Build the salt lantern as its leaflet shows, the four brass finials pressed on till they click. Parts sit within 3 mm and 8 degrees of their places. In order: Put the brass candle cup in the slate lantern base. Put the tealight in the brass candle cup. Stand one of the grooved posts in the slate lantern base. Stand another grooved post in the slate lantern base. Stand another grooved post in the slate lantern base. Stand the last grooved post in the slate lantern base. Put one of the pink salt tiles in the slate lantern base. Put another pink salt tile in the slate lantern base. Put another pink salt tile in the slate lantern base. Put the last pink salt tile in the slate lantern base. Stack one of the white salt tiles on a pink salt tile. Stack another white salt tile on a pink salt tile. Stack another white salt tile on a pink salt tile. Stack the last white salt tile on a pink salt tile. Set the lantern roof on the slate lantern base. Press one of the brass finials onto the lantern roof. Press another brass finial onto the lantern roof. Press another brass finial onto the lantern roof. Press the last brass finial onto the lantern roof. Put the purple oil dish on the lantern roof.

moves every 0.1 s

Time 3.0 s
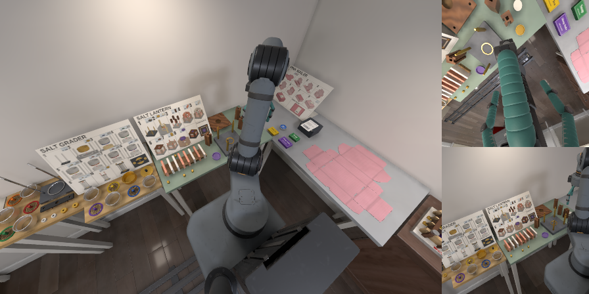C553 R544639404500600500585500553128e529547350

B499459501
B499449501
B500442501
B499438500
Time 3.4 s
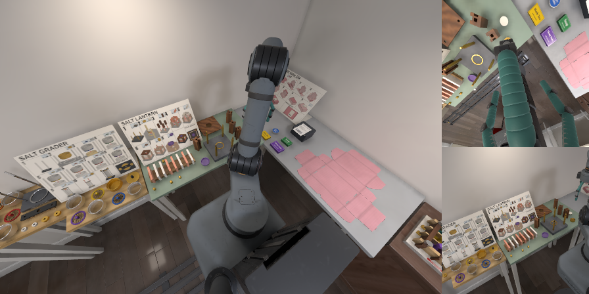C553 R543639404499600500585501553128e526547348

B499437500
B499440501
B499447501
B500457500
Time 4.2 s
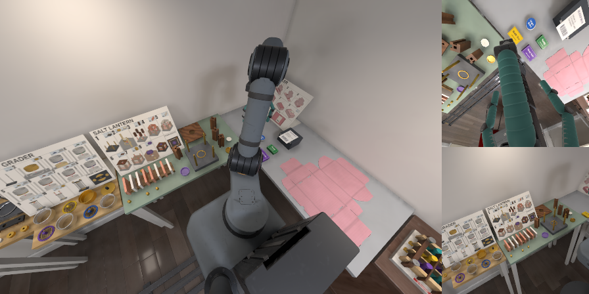C553 R543639404499600500585501553128e529547350

hold
hold
hold
hold
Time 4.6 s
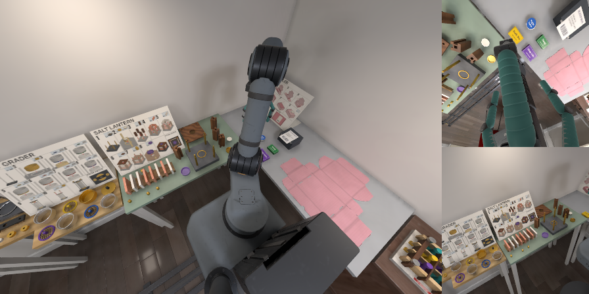C553 R543639404499600500585501553128e528547350

hold
hold
hold
hold
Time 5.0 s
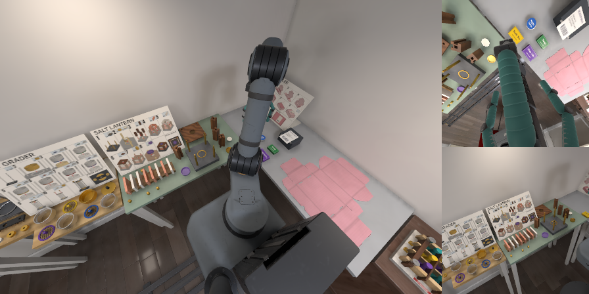C553 R543639404499600500585501553128e529547350

R496499499500500500460
R491501498500500500460
R484512497500500500460
R479527496500500500460
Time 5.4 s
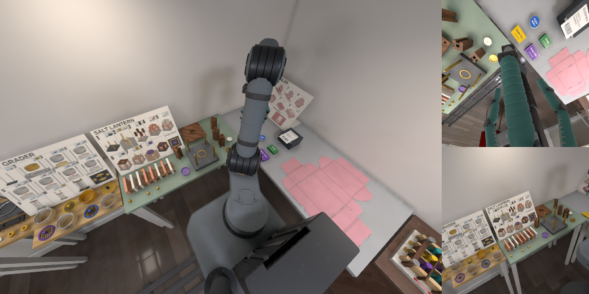C553 R538643403499600500585501553109e527547350

R475541495500500500460
R472550495500500500460
R471555495501500500465
R472556495
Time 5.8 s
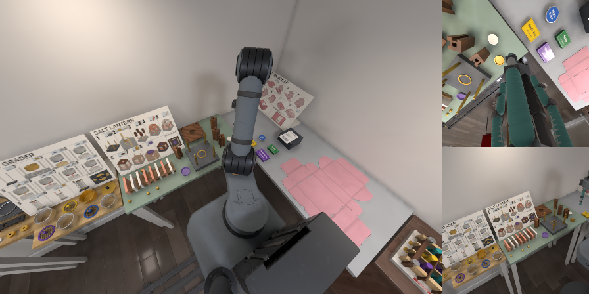C553 R527665400499600499585501553073e521550356

R473556494
R473556494
R475552495
R478546496
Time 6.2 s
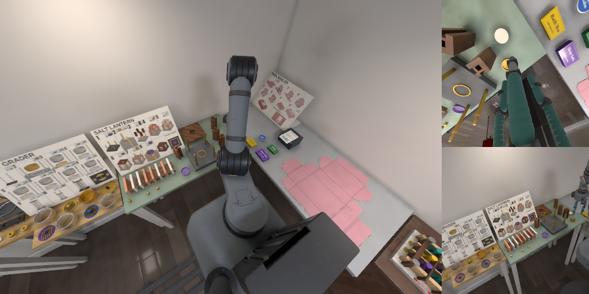C553 R516688398500600499585501553061e515560369

R483537497
R487529498
R492520499
R496512499
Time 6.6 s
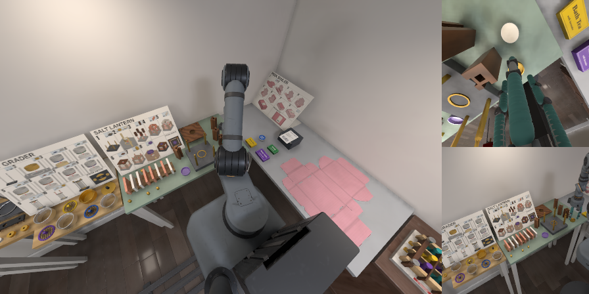C553 R511699397500600500585500553061e511569376

R498505500
hold
hold
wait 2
R502504499
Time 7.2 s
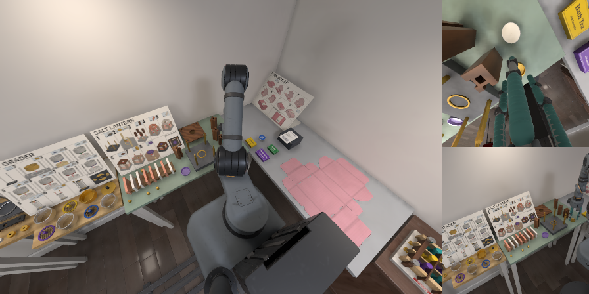C553 R511700397500600500585500553061e511570377

R503508498
R503511499
R502512500
R501510500
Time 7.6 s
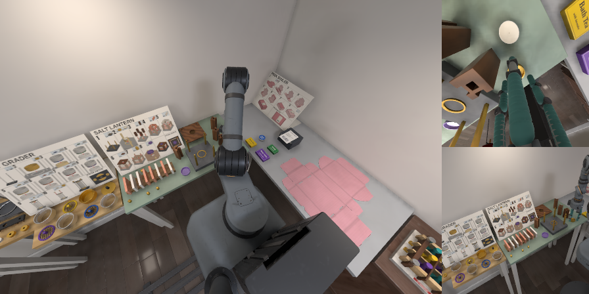C553 R512704396500600500585500553061e512574379

R500506500
hold
hold
R500500500500500500475
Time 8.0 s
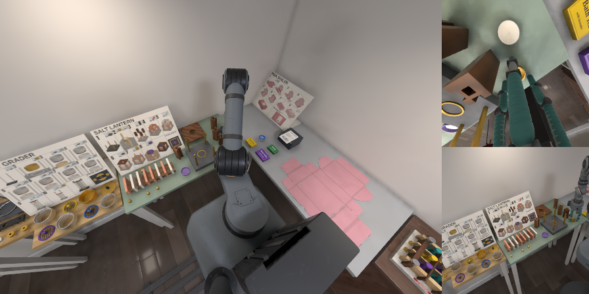C553 R512706396500600500585500553061e512575380

hold
hold
hold
hold
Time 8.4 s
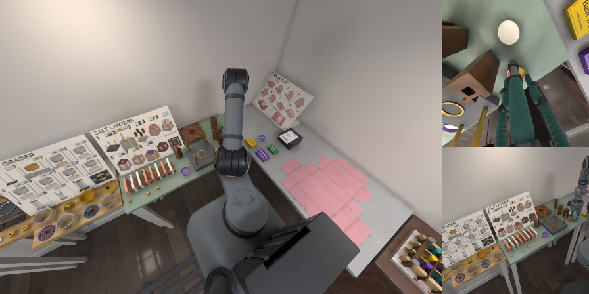C553 R512706396500600500585500553045e512575380

hold
hold
hold
hold
hold
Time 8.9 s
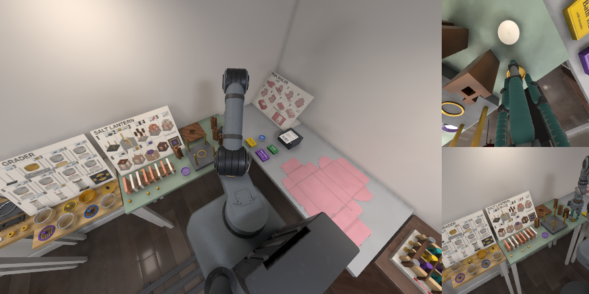C553 R512706396500600500585500553044e512575380

R500494500
R500487499
R500475498
R499465496
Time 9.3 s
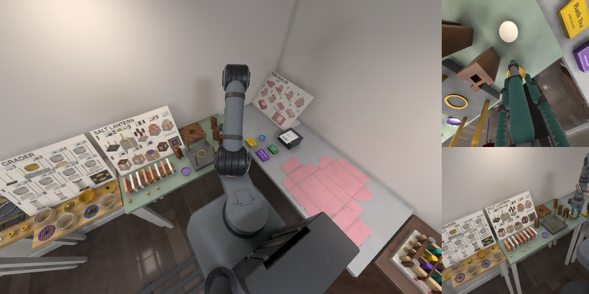C553 R512698396500600501585500553044e512570377

R496453491500500500490
R492445486
R485443481
R478445479
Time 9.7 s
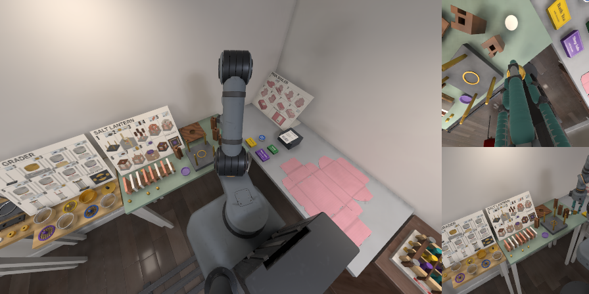C553 R507675390499600502585500553044e509553360

R469451478
R461459478
R453473482
R449487487
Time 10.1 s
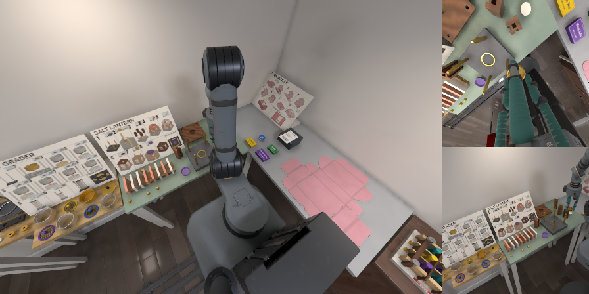C553 R490660381500600501585500553044e500544341

R448506495
R451522501
R459538506
R467548509
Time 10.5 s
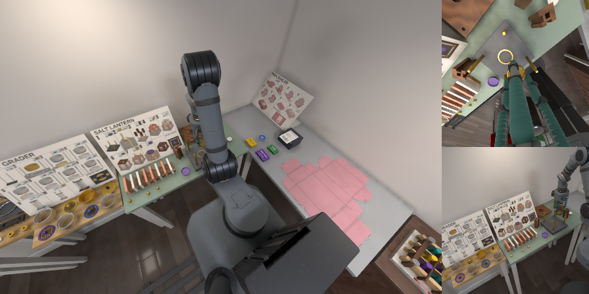C553 R472671381501600499585500553044e486549346

R478549509
R487545508
R494537505
R497530502
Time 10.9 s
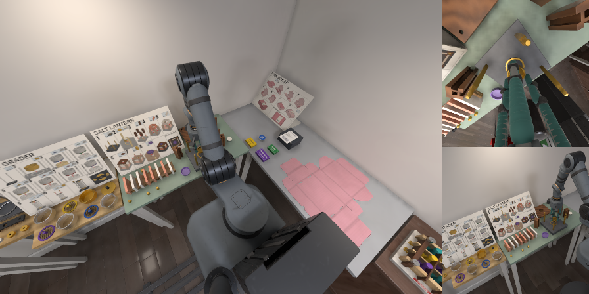C553 R466689384500600500585500553044e477561359

R499520501
R500512501
R501505500
hold
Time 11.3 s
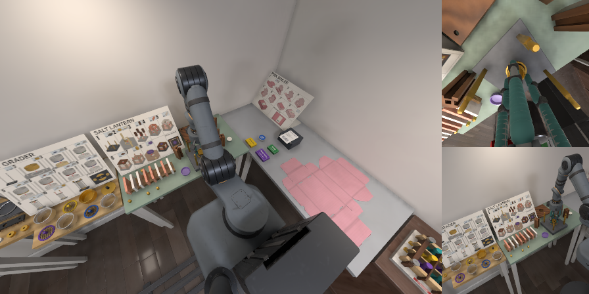C553 R466694384500600500585500553044e475565363

hold
R500500500
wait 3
R500502499
R501505498
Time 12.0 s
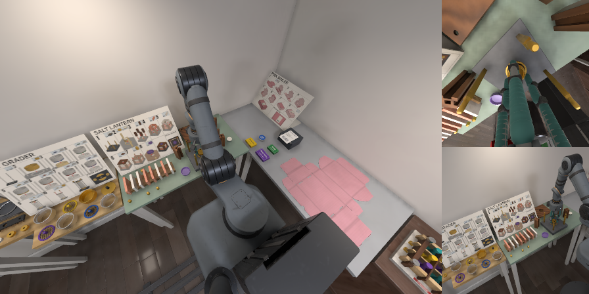C553 R466694384500600500585500553044e475566363

R501508498
R500508499
R500507499
R500504500
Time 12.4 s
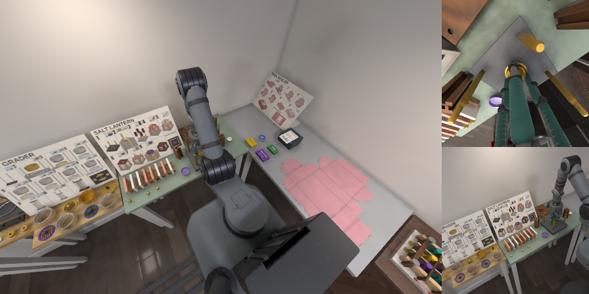C553 R467698383500600500585500553044e474568365

R500502500
hold
hold
R500501500500500500514
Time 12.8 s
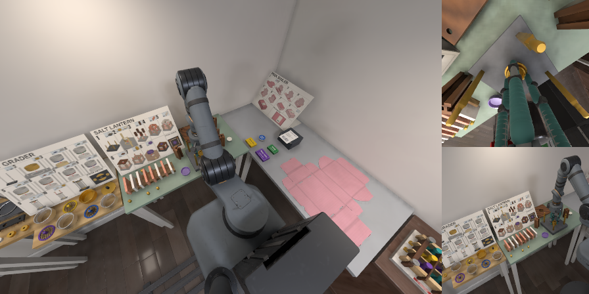C553 R466698383500600500585500553044e474568365

hold
hold
hold
hold
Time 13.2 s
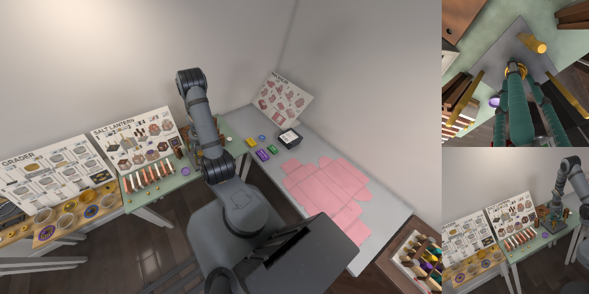C553 R467698383500600500585500553058e474568365

hold
R500497500
R500492500
R500482500500501500500
